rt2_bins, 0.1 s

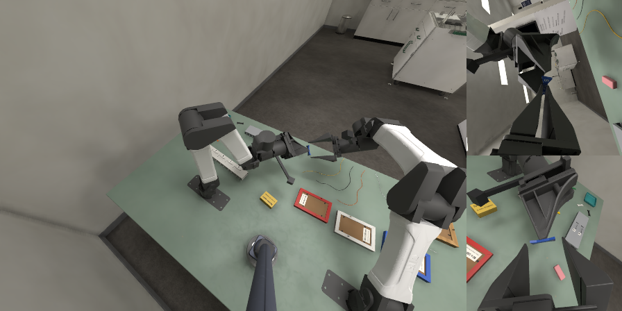R 400 24 158, -31 78 -54, 65 59 48, 58. L 382 43 152, 84 -54 2, 28 40 -87, 7. Camera -101 44 637, 48 36 -80, 60 -80 0

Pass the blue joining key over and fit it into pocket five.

0 131 125 130 128 127 128 59 129 140 127 132 132 134 255
